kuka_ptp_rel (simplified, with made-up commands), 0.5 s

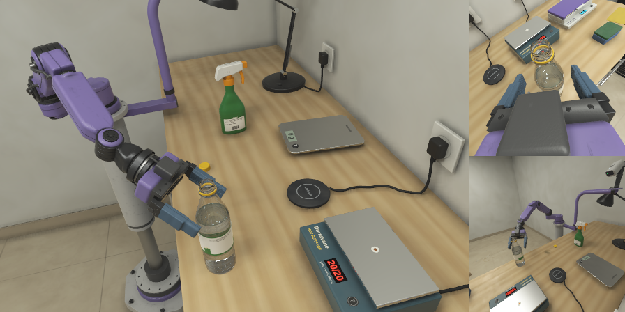R joints 53 -79 57 61 79 25 -93, 648 267 1046, 51 70 -50, 81 -59 0, 94. Camera 1129 261 1493, -81 12 -58, 21 97 -10

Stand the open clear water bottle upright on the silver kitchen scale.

PTP_REL {A1 -3.56, A2 3.20, A3 2.59, A4 -2.95, A5 -1.01, A6 -0.06, A7 1.24}
GRIP(51.0)
